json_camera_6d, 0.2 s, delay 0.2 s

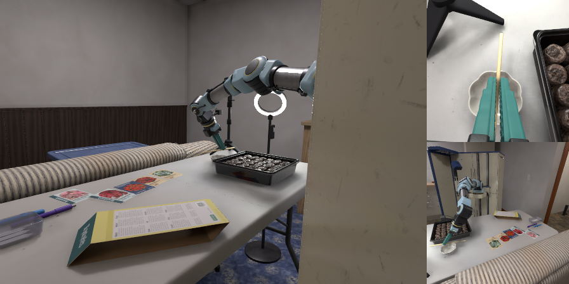R 42 25 1247, 41 75 51, 65 14 -75, 5. Camera 313, 2 -98 -17
{"arm": {"position": [0.042, 0.025, 1.247], "rotation": [0.635, -0.640, 0.431, 0.651, 0.144, -0.745], "gripper": 0.005}}

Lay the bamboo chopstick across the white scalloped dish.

{"arm": {"position": [0.045, 0.056, 1.257], "rotation": [0.637, -0.642, 0.426, 0.650, 0.151, -0.744], "gripper": 0.005}}
